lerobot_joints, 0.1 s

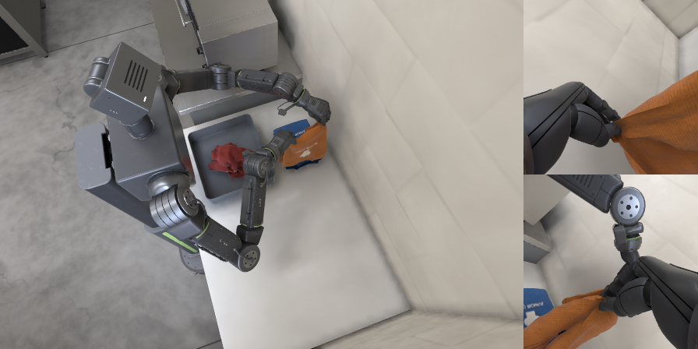R joints 20 28 -41 134 9 -60 20, 465 -13 290, 51 24 -82, 63 55 55, 0, tips 12 32 105, 18 43 106, 3 44 107, -10 39 102, -24 40 92. L joints 51 25 -50 95 45 -51 -2, 616 11 288, 37 -17 -91, -57 73 -37, 0, tips 13 -34 103, 19 -44 106, 3 -37 105, -10 -38 102, -23 -40 92. Torso joints 839. Base. Camera 252 -502 1208, 8 39 -92, 95 -32 -5
{"right_j1.pos": 19.5, "right_j2.pos": 27.6, "right_j3.pos": -41.0, "right_j4.pos": 133.9, "right_j5.pos": 8.6, "right_j6.pos": -59.7, "right_j7.pos": 20.3, "right_grip.pos": 0, "right_thumb_x.pos": 12.3, "right_thumb_y.pos": 32.0, "right_thumb_z.pos": 105.3, "right_index_x.pos": 17.8, "right_index_y.pos": 43.5, "right_index_z.pos": 105.9, "right_middle_x.pos": 3.3, "right_middle_y.pos": 44.4, "right_middle_z.pos": 106.8, "right_ring_x.pos": -10.4, "right_ring_y.pos": 38.7, "right_ring_z.pos": 102.5, "right_little_x.pos": -23.6, "right_little_y.pos": 40.1, "right_little_z.pos": 92.1, "left_j1.pos": 50.9, "left_j2.pos": 25.1, "left_j3.pos": -49.5, "left_j4.pos": 94.7, "left_j5.pos": 45.3, "left_j6.pos": -51.2, "left_j7.pos": -1.9, "left_grip.pos": 0, "left_thumb_x.pos": 13.1, "left_thumb_y.pos": -33.6, "left_thumb_z.pos": 103.0, "left_index_x.pos": 19.1, "left_index_y.pos": -44.0, "left_index_z.pos": 106.1, "left_middle_x.pos": 3.2, "left_middle_y.pos": -37.4, "left_middle_z.pos": 105.1, "left_ring_x.pos": -10.3, "left_ring_y.pos": -38.0, "left_ring_z.pos": 102.2, "left_little_x.pos": -23.1, "left_little_y.pos": -40.0, "left_little_z.pos": 91.9, "t1.pos": 839.1, "forward.pos": 0.0, "left.pos": 0.0, "turn_left.pos": 0.0}

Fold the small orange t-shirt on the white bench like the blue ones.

{"right_j1.pos": 20.4, "right_j2.pos": 27.1, "right_j3.pos": -41.6, "right_j4.pos": 133.1, "right_j5.pos": 8.7, "right_j6.pos": -60.4, "right_j7.pos": 19.8, "right_grip.pos": 0, "right_thumb_x.pos": 21.3, "right_thumb_y.pos": 81.4, "right_thumb_z.pos": 66.8, "right_index_x.pos": 14.6, "right_index_y.pos": 14.7, "right_index_z.pos": 87.9, "right_middle_x.pos": 4.7, "right_middle_y.pos": 26.3, "right_middle_z.pos": 95.7, "right_ring_x.pos": -10.2, "right_ring_y.pos": 37.8, "right_ring_z.pos": 102.0, "right_little_x.pos": -23.4, "right_little_y.pos": 40.5, "right_little_z.pos": 92.1, "left_j1.pos": 51.3, "left_j2.pos": 24.7, "left_j3.pos": -50.0, "left_j4.pos": 93.4, "left_j5.pos": 46.3, "left_j6.pos": -50.4, "left_j7.pos": -3.7, "left_grip.pos": 0, "left_thumb_x.pos": 20.9, "left_thumb_y.pos": -75.2, "left_thumb_z.pos": 70.6, "left_index_x.pos": 13.1, "left_index_y.pos": -12.9, "left_index_z.pos": 86.5, "left_middle_x.pos": 5.4, "left_middle_y.pos": -24.5, "left_middle_z.pos": 95.8, "left_ring_x.pos": -10.3, "left_ring_y.pos": -37.9, "left_ring_z.pos": 102.2, "left_little_x.pos": -23.3, "left_little_y.pos": -40.2, "left_little_z.pos": 91.9, "t1.pos": 839.2, "forward.pos": -0.1, "left.pos": -0.1, "turn_left.pos": 0.0}
